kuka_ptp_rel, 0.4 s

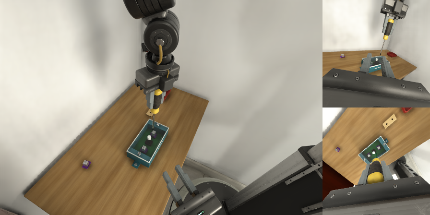R joints 76 40 -112 118 -66 -25 45, 380 -267 967, 0 0 -100, -86 -51 0, 29. L joints 5 14 -55 72 -16 28 5, 354 -74 894, 35 -94 0, -94 -35 0, 28. Torso joints 945. Camera 450 83 1326, -17 -66 -73, -98 15 10

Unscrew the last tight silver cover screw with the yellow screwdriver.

R: PTP_REL {A1 -2.45, A2 4.82, A3 1.38, A4 2.23, A5 -0.30, A6 -2.34, A7 42.32}
R: GRIP(0.0)
L: PTP_REL {A1 -0.02, A2 0.02, A3 0.02, A4 0.13, A5 -0.01, A6 -0.11, A7 0.02}
